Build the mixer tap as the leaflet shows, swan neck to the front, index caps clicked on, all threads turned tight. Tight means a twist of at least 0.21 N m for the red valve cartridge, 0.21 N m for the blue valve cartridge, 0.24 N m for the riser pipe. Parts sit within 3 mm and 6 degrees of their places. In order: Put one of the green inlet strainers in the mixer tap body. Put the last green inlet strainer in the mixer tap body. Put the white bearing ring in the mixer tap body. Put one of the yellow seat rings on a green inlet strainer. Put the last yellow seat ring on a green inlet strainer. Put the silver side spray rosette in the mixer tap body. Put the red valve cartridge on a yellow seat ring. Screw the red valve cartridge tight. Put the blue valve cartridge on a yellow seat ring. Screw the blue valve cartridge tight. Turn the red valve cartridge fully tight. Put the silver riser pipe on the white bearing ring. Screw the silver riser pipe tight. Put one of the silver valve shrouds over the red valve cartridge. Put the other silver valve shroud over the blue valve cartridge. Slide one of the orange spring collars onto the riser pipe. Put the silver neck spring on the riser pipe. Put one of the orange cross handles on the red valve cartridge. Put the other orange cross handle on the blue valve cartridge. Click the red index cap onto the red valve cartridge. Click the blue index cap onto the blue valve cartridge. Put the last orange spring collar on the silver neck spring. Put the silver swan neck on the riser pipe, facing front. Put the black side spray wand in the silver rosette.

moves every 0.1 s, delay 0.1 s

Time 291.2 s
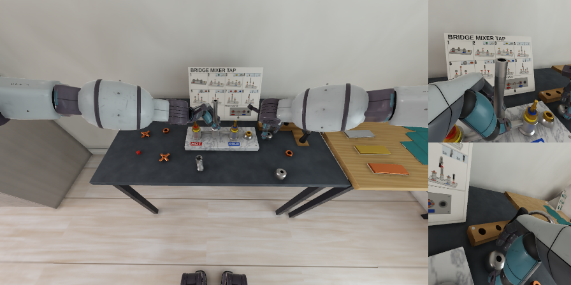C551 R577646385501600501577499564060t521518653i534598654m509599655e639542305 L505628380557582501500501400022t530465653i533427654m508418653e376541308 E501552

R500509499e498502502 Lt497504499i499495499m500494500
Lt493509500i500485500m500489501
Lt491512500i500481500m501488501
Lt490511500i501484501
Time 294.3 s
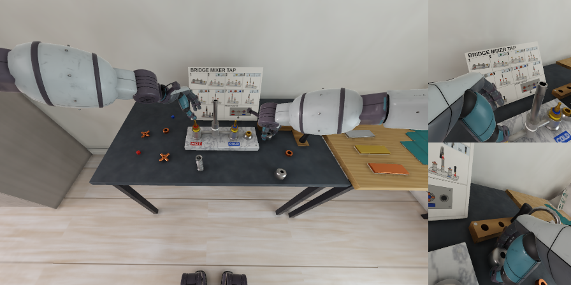C551 R577650385501600502577499564039t522527653i533587655m509587654e638543306 L477611384543590497491501400045t522475653i534410654m509409654e364519295 E501552

L453513512503508514500m500499501e488509488
Rt500514497 L454516510503508514500e490507490
L454512512504508514500e490508489
L455514511504508514500e491508490
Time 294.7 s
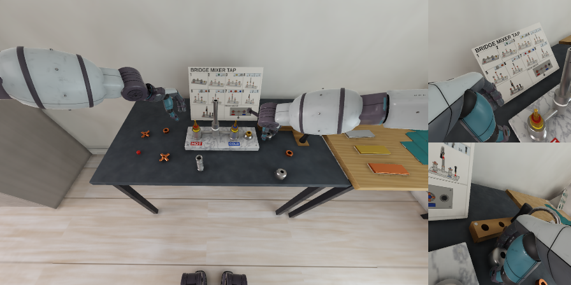C551 R577650384501600502577498564039t522527653i533587655m509587654e639543305 L456617388524597497479502402046t521475653i534409654m509409655e360522290 E501552

L456517511504508513500
L459528509504507512500
L469534508503505509500e497519499
L481539505502503506500e499526502
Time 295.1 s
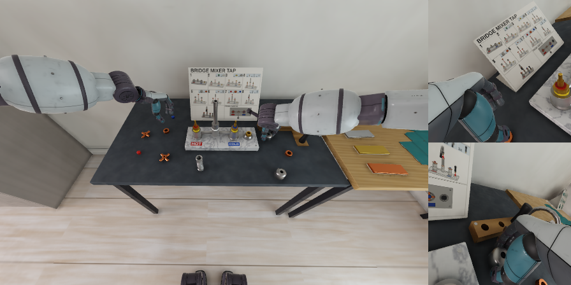C551 R577651385501600501577498564039t521528653i533587655m509587654e638543306 L437627393505600500467502406046t521475653i534409654m509409655e357527287 E501552

L491539502e500524502
L497531501e502517503
L500521501e503511504
L501515499e502507503
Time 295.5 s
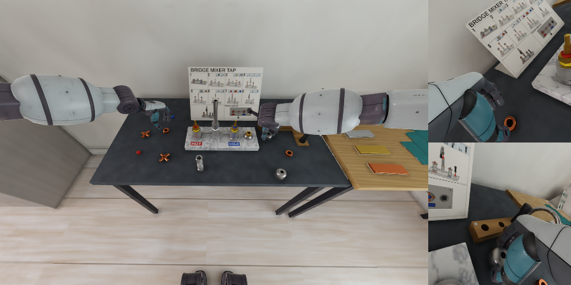C551 R577650385501600502577498564039t521527653i533587655m509587654e639543306 L431641393500600501464501407046t521475653i534409654m509409655e357536288 E501552

L500506500
hold
hold
hold
